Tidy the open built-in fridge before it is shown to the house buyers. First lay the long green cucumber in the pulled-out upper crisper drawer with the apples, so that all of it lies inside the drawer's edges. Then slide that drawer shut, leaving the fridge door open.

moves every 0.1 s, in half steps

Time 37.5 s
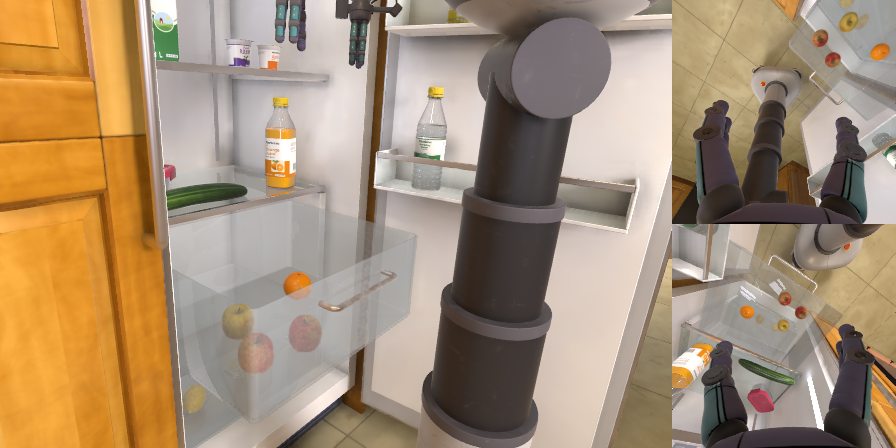C518 R509488450500600500492500400083t500450596i508549597m492549597e528398428 L487487389500600500508500600083t500550596i508451597m492451597e489432335

hold
R500502500 L500502500
R500508500e500510500 L500508500e500508500
R500518500e501518498 L500518500e500518500
R500526500e501528498 L500526500e500528500
R500534500e501536498 L500534500e500536500
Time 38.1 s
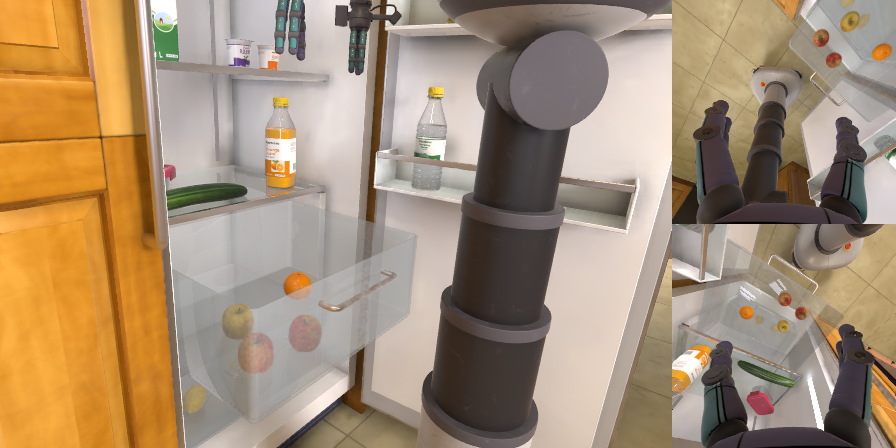C518 R508492450500600500492500400083t500450596i508549597m492549597e528402428 L486490389500600500508500600083t500550596i508451597m492451597e489435335

R500542500e500542500 L501542498e500542500
R501548498e497546505 L503548499e500546500
R503552499e494546510 L500552500e499548502
R502548501e496544507 L500548500e499544502
R500542500e500542500 L500542500e500542500
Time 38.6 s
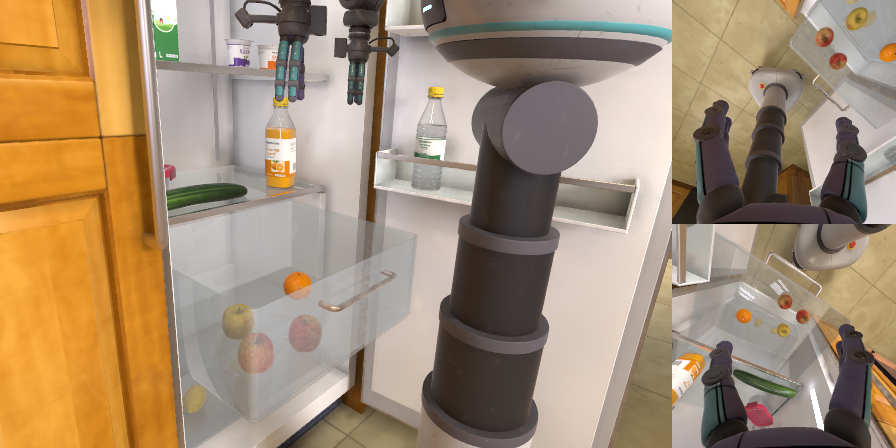C518 R509505450500600500492500400083t500450596i508549597m492549597e527414430 L486503389500600500508500600083t500550596i508451597m492451597e488447335

R500540500e501542498 L500540500e500542500
R500540500e501542498 L500540500e500542500
R500542500e500542500 L500542500e500542500
R500540500e501542498 L500540500e500542500
R501540498e501542498 L502540501e500542500
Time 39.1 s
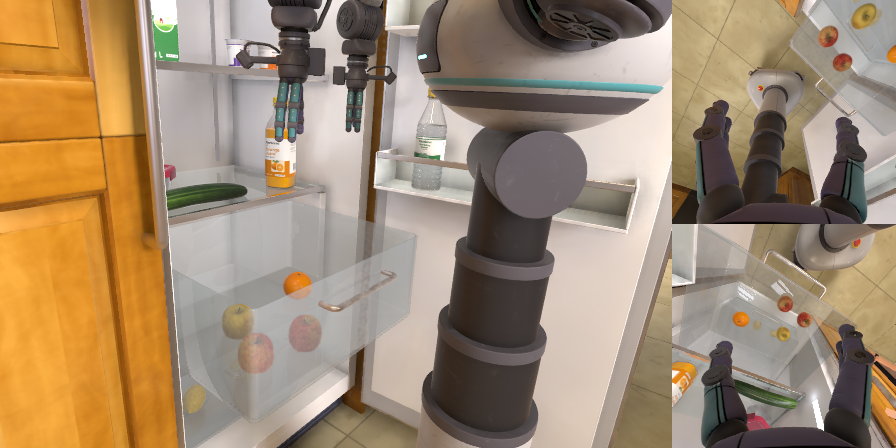C518 R509515450500600500492500400083t500450596i508549597m492549597e527425429 L486514389500600500508500600083t500550596i508451597m492451597e488459335

R500544500e499542502 L502542501e500542500
R500542500e500542500 L501542498e500542500
R500542500e500542500 L500542500e500542500
R501540498e501542498 L500540500e500542500
R500542500e500542500 L500542500e500542500
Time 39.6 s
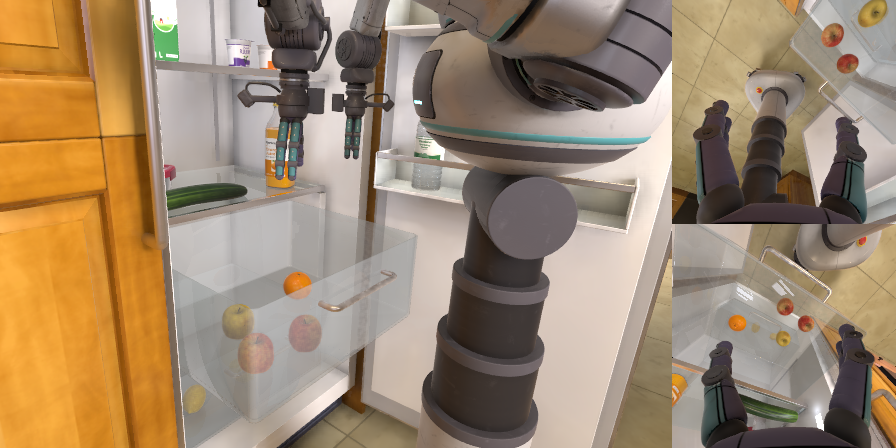C518 R509528449500600500492500400083t500450596i508549597m492549597e527437429 L487526389500600500508500600083t500550596i508451597m492451597e488470335

R500542500e500542500 L500542500e500542500
R500538500e501540498 L500540500e500542500
R500538500e501540498 L501538498e500540500
R500540500e501540498 L501538498e501540498
R500542500e500542500 L500542500e500542500
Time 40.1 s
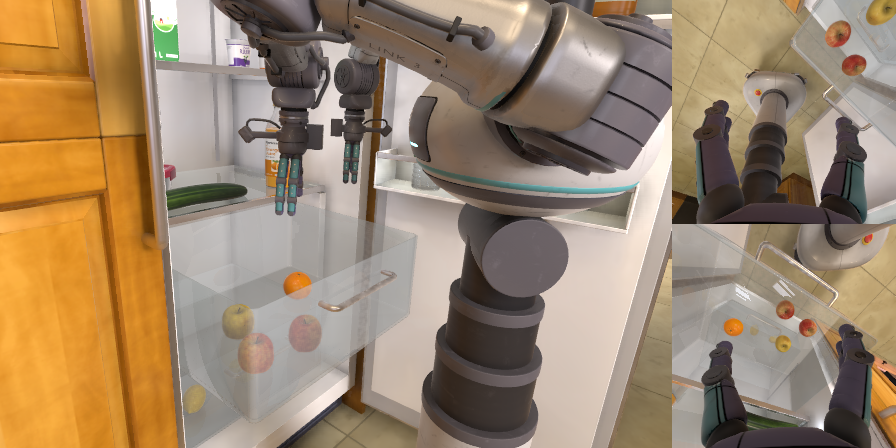C518 R508539450500600500492500400083t500450596i508549597m492549597e527448429 L487537389500600500508500600083t500550596i508451597m492451597e488481335

R502542501e500542500 L500542500e500542500
R503542499e500542500 L500542500e500542500
R501540498e500542500 L500540500e500542500
R500538500e501540498 L500540500e500542500
R500536500e502540497 L500538500e500540500
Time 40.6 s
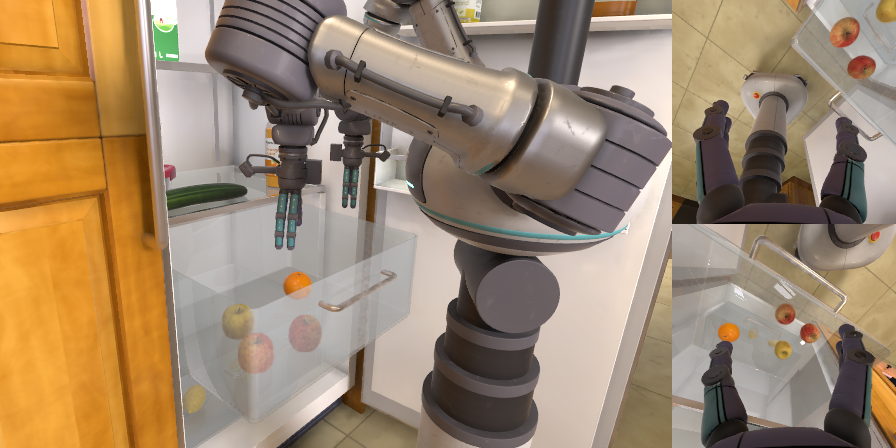C518 R509550449500600500492500400083t500450596i508549597m492549597e527459429 L487549389500600500508500600083t500550596i508451597m492451597e488493335

R500532500e506538494 L500532500e501536498
R500524500e507530493 L500522500e501528498
R500514500e503518495 L500514500e501518498
hold
hold
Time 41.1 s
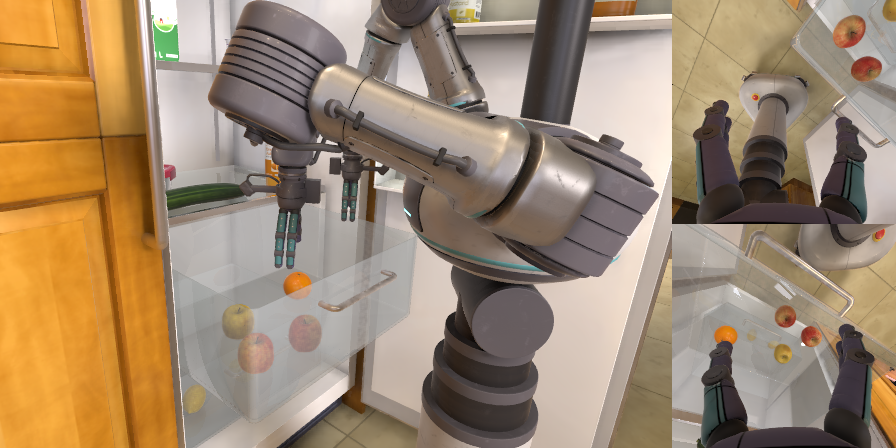C518 R509556449500600500492500400083t500450596i508549597m492549597e528465428 L486554389500600500508500600083t500550596i508451597m492451597e489499335

R497500501
R481500507505494503500t500504500i500496500m500496500
R461498518510488506500t500507500i500493500m500493500 L503500499
R439494526514482508500t500510500i500490500m500490500
R423492532517478511500t500509500i500495500m500495500 L500500500
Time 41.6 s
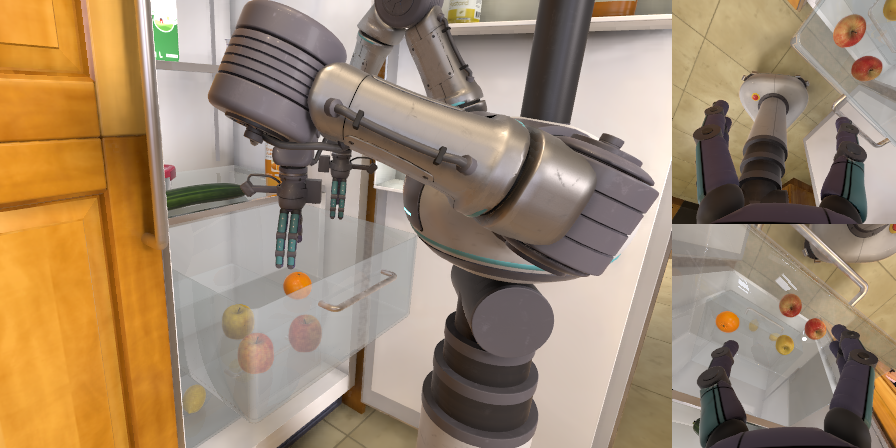C518 R501555453496600506499506400074t500457596i508542597m492542597e525467428 L487554389500600500508500600083t500550596i508451597m492451597e489499335

R415492534521474511500t500511502i500492502m500492502
R411492534523472512500t500496500i500500499m500500499
R409490535522472514500t500497499i500497499m500497499
R411488534520474513500t500499499
R412488532521474511500t500503499
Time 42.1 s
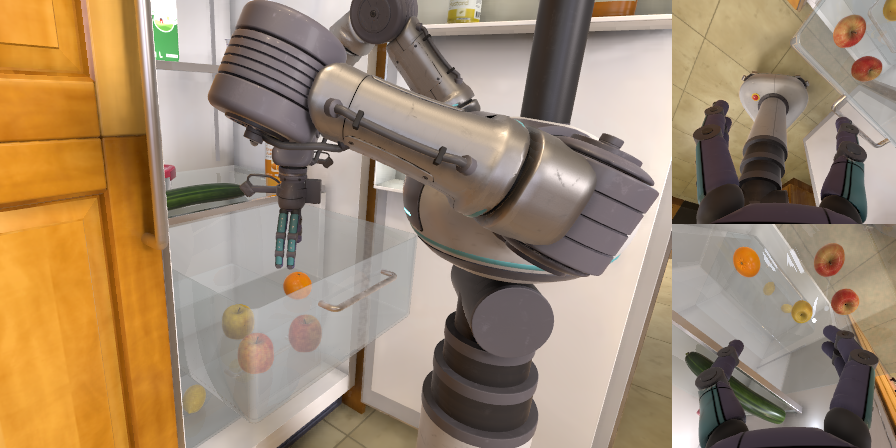C518 R476552463481596523522527406065t500460597i508536597m492536597e516473428 L487554389500600500508500600083t500550596i508451597m492451597e489499335

R413488530521472511500t500514500i500489500m500489500e464532501
R414488529521472511500t500529496i500478498m500478498
R415486527521472511500t500499500i500501500m500501500
R415484522521472511500i500509500m500509500
R418484522521472511500
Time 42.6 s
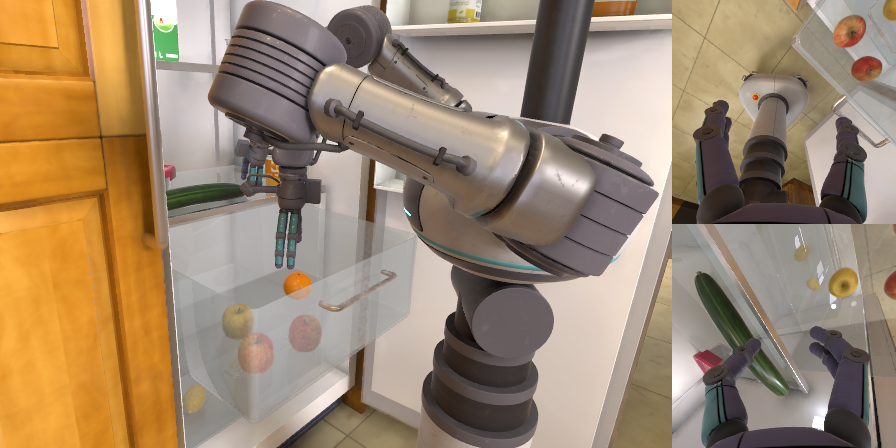C518 R455549470467588533539545420040t500475597i508526597m492526597e507482430 L487554389500600500508500600083t500550596i508451597m492451597e489499335

R421488521521474511500t500493499
R425494522521474511500
R434504518520476510500
R447514517516478508500
R459520512515480507500
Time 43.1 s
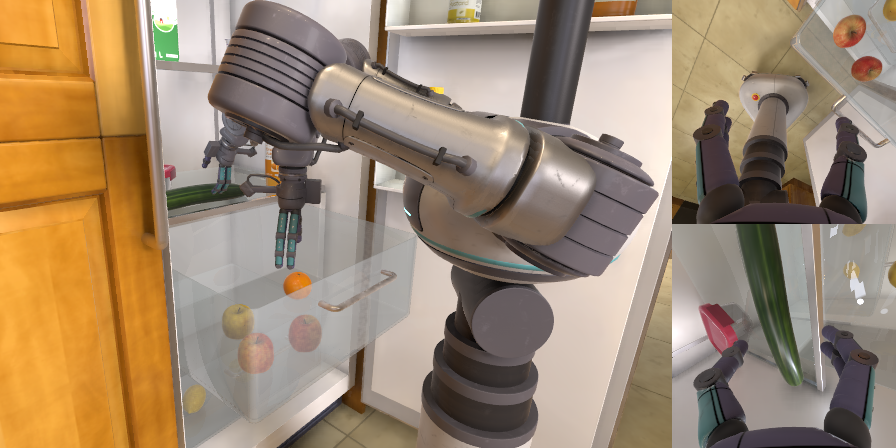C518 R434549476449577539552564443061t500464596i508536597m492536597e501493435 L487554389500600500508500600083t500550596i508451597m492451597e489499335

R468524510513484506500
R477522507510488506500
R484518507507492504500
R493510503503494502500
R498504499
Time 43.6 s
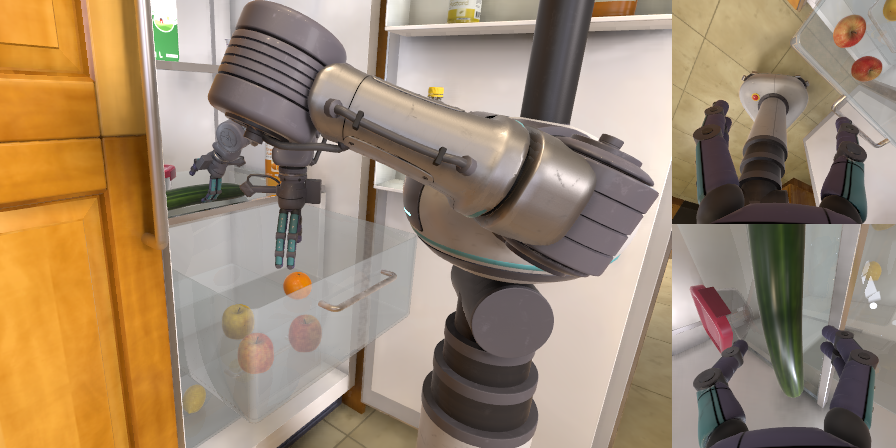C518 R428553478442571540555570454061t500464596i508536597m492536597e498501438 L487554389500600500508500600083t500550596i508451597m492451597e489499335

R500500500
hold
R499502502t500503500i500498500m500498500
R492508505t500507500i500495500m500495500
R482518510500502500500t500506500i500495500m500495500
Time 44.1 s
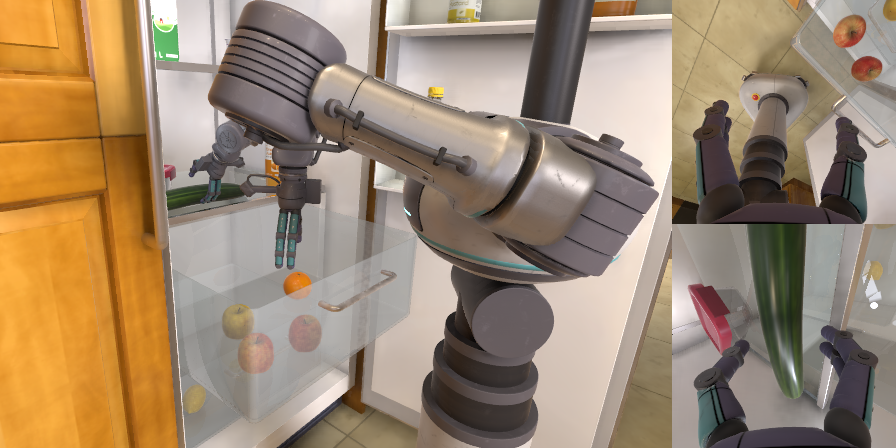C518 R427555478442571539555570454057t500466596i508534597m492534597e498503438 L487554389500600500508500600083t500550596i508451597m492451597e489499335

R481522512t500503500i500495500m500495500
R482520510i500495500m500495500
R486516508i500495500m500495500
R491510506t500502500i500495500m500495500
R495506504t500503500i500495500m500495500
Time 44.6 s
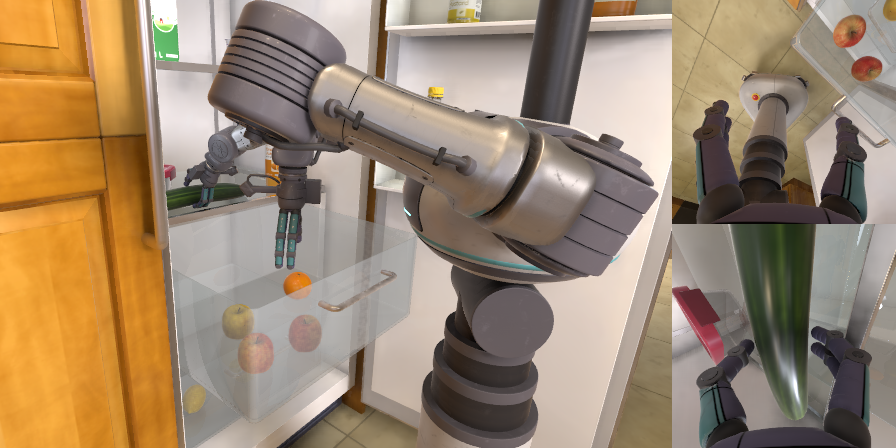C518 R423559481442571540555570454046t500469596i508527597m492527597e496515441 L487554389500600500508500600083t500550596i508451597m492451597e489499335

Rt500503500i500499500m500495500
R499502502t500504500i500501500m500501500
R499502502t500505500
Rt500505500
Rt500501500i500499500m500499500
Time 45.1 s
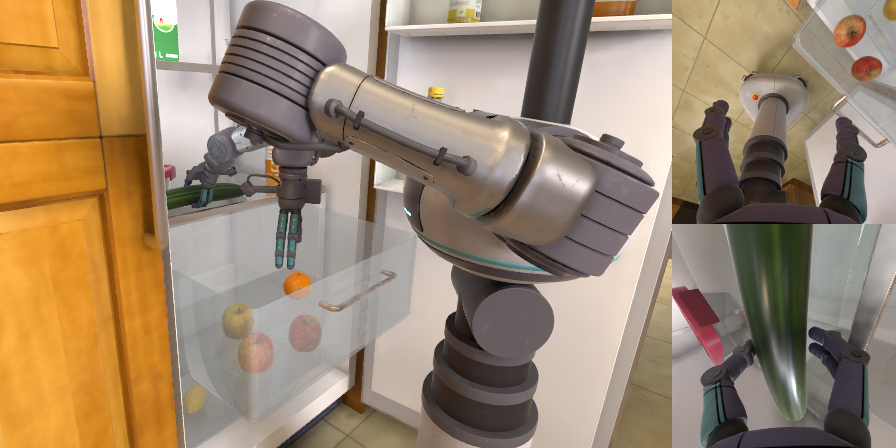C518 R422560481442571540555570454040t500474596i508525596m492526597e497517442 L487554389500600500508500600083t500550596i508451597m492451597e489499335

Rt500510498i500491499m500491499
Rt500520494i500484497m500483496
Rt500526491i500480495m500480495
Rt500525491m500482495
Rt500526490i500480495m500481495
hold
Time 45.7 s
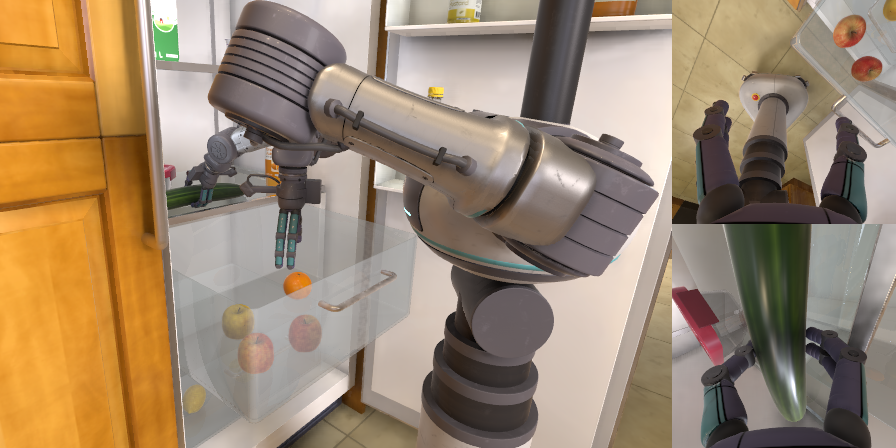C518 R422560481442571540555570454036t500476596i508522596m492522596e497517442 L487554389500600500508500600083t500550596i508451597m492451597e489499335

Ri500480494
R500496500
R500492500
R501482498
R506470494500500500500t500525491m500479494
R516462486
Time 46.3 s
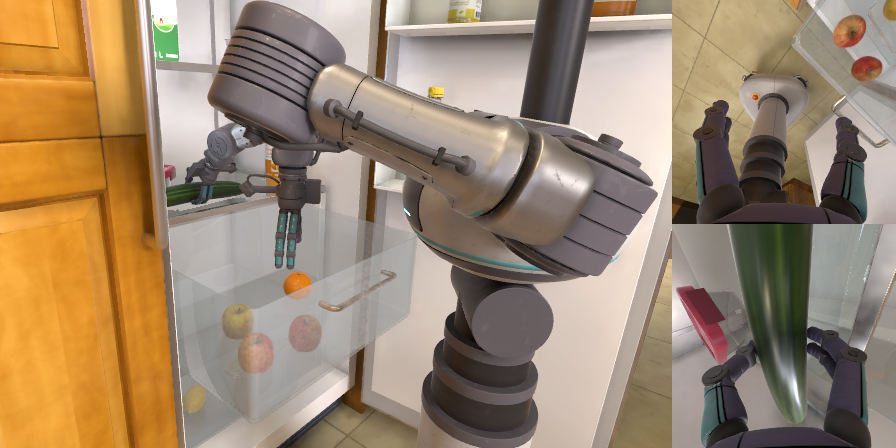C518 R423557481442572540555570454035t500477595i508523597m492523597e497513441 L486554389500600500508500600083t500550596i508451597m492451597e489499335

R522458481
R517470487
R508486495
hold
hold
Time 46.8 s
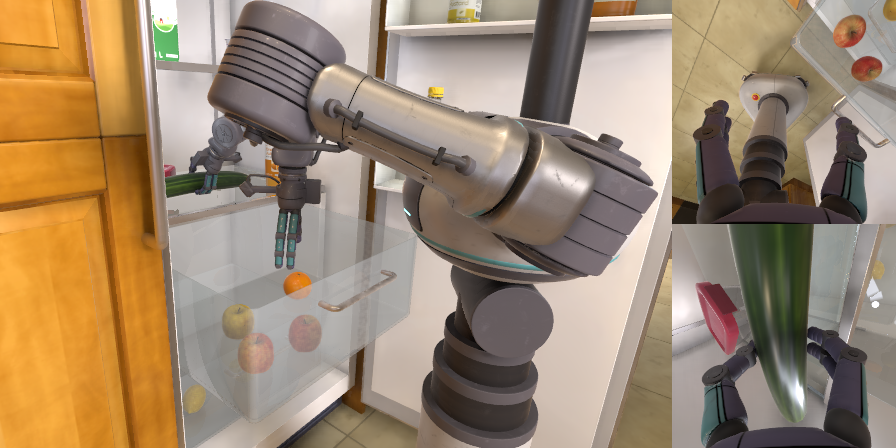C518 R426552478442572540555570454035t500477595i508524597m492524597e498503438 L486554389500600500508500600083t500550596i508451597m492451597e489499335

R522500495495506497500
R547504492490512494500
R573506489486518492500
R588512487483522489500
R597522488481524488500
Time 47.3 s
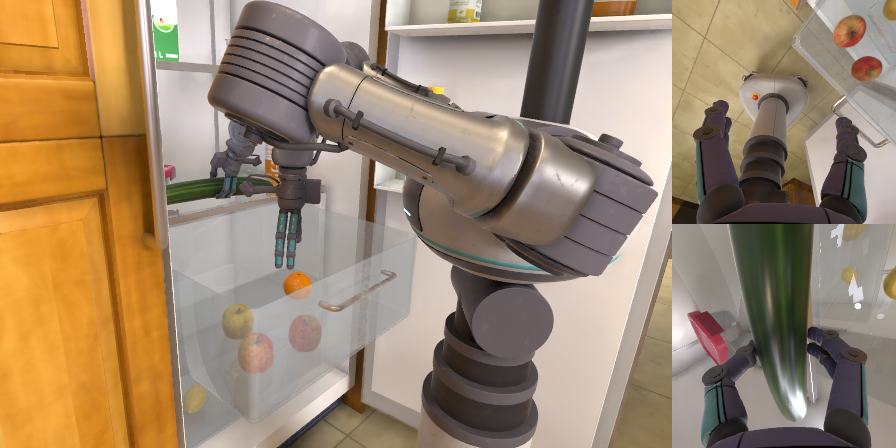C518 R437553476450577539553563443035t500477595i508524597m492524597e502491436 L486554389500600500508500600083t500550596i508451597m492451597e489499335

R598532490479524489500
R591546498479526489500
R585560504480526487500
R574572511481522488500
R563580516481520488500
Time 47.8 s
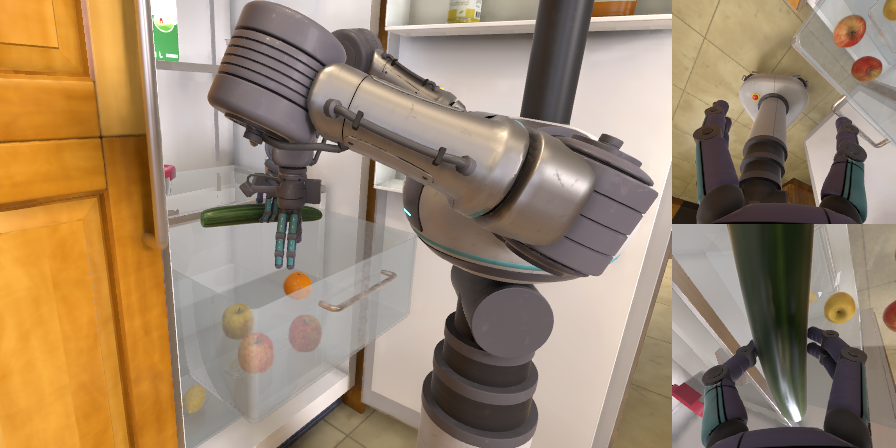C518 R462566476467589533543545421035t500477595i508524597m492524597e506488440 L486554389500600500508500600083t500550596i508451597m492451597e489499335

R555586518483520489500
R548590521485518490500
R546590521486518492500
R546590521486518492500
R547588520486516492500
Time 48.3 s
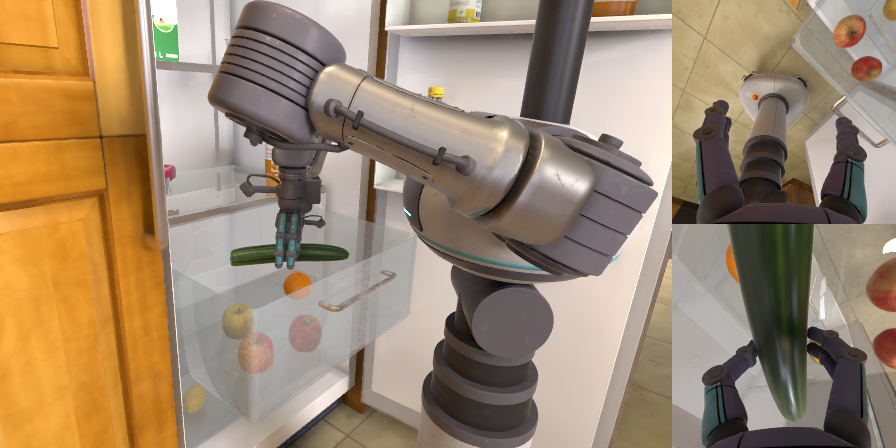C518 R477593482482596522530527408035t500477595i508523597m492524597e505504453 L487554389500600500508500600083t500550596i508451597m492451597e489499335

R546588517485516493500
R542584512487514494500
R538578507492512495500
R534570502493508496500
R531562500495506497500
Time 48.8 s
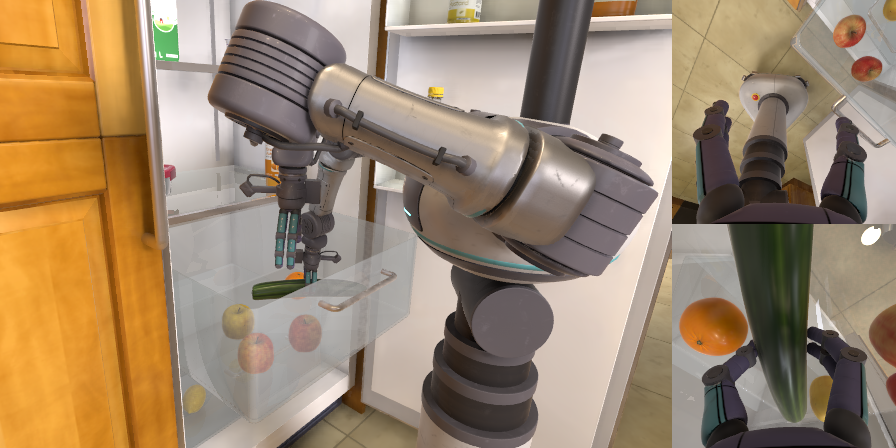C518 R488616484489598514520516403035t500477595i508523597m492523597e509524461 L486554389500600500508500600083t500550596i508451597m492451597e489499335

R524550499497504498500t500524491i500478493
R518540497
R514528497498502499500
R510518499
hold
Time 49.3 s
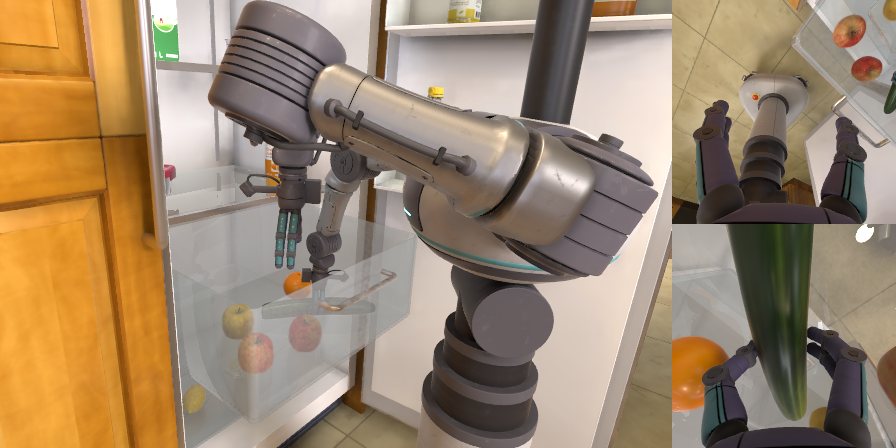C518 R493627484491599512517514402035t500477595i508523597m492523597e512534462 L487554389500600500508500600083t500550596i508451597m492451597e489499335

R503502499
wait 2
Rt500519495i500483496m500484496
Rt500506499i500494499m500494499
R501500498t500499500i500501500m500501500
R501498498
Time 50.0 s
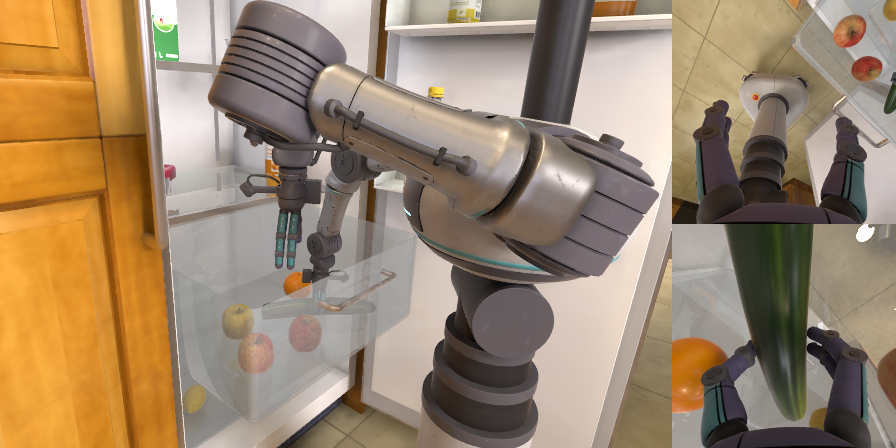C518 R493627484491599512517514402037t500476596i508524597m492524597e512534462 L487554389500600500508500600083t500550596i508451597m492451597e489499335

R500494500i500501500m500501500
R502492501t500500499i500501500m500501500
Rt500498500i500503500m500503500
Rt500493500i500506500m500506500
Rt500493501i500507500m500507500
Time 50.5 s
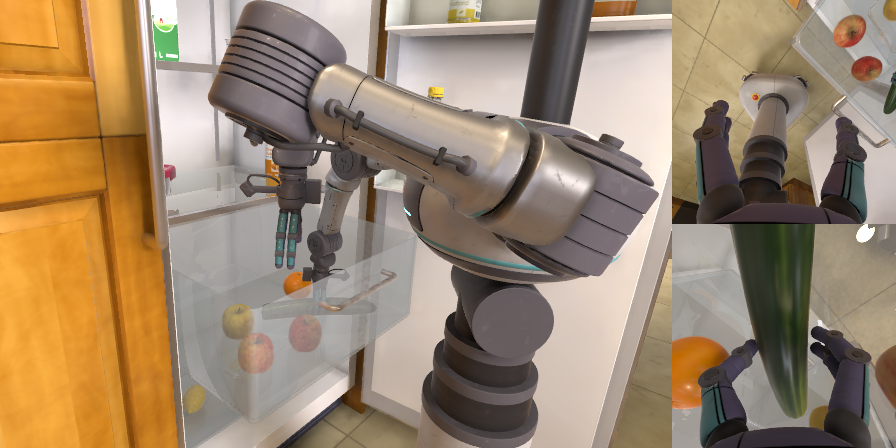C518 R493626484491599512517514402045t500472595i508528597m492528597e512533462 L487554389500600500508500600083t500550596i508451597m492451597e489499335

Ri500505500m500505500
hold
R498498499
R501484498t500499500
R502466497
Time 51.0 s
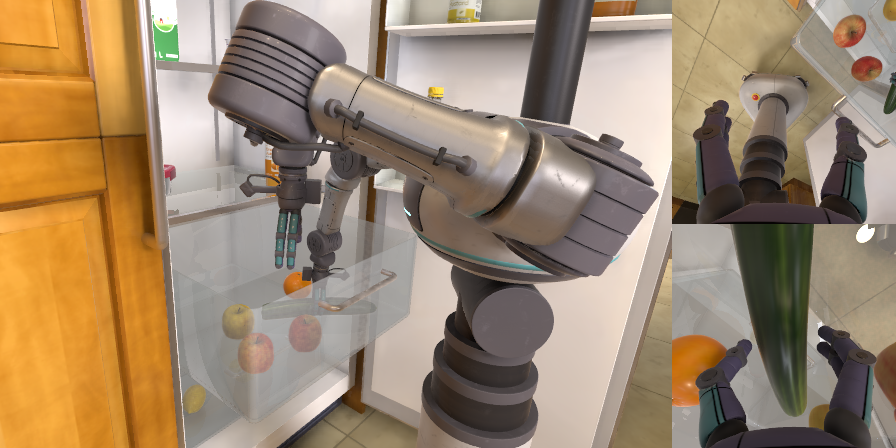C518 R493625484491599512517514402054t500467596i508533597m492533597e511531462 L487554389500600500508500600083t500550596i508451597m492451597e489499335

R504446490500502500500
R506428483499506497500
R512418470497514493500
R519412458497520489500
R524412451497524486500
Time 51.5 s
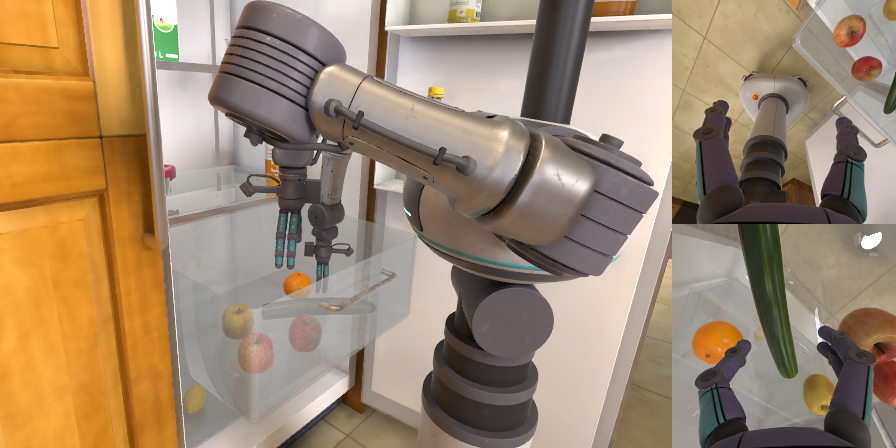C518 R495608479495599511511512401055t500467596i508533597m492533597e508510459 L487554389500600500508500600083t500550596i508451597m492451597e489499335

R523412448497526486500
R523412448495524485500e490420437
R524414447495524485500e497422430
R527420439495526485500e504430429
R530428434496528483500
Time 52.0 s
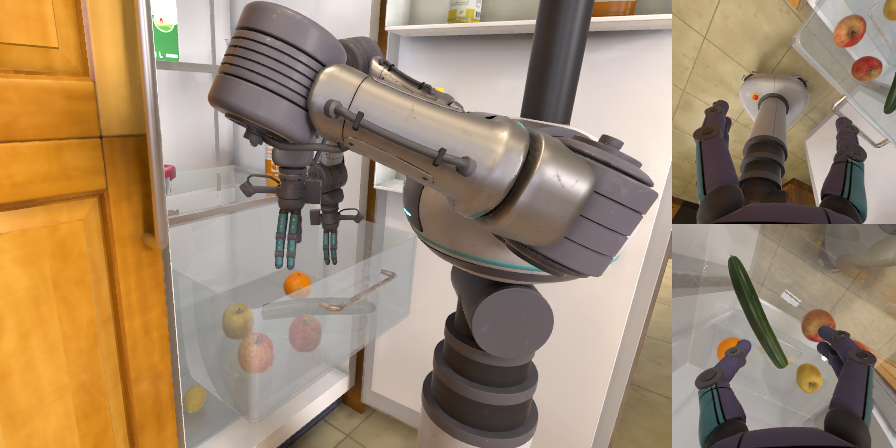C518 R502583463512599507487508401055t500467596i508533597m492533597e506488442 L487554389500600500508500600083t500550596i508451597m492451597e489499335

R535442425496530483500
R539460418494530482500
R544482414494530482500
R545504413494528482500
R543524416495526485500
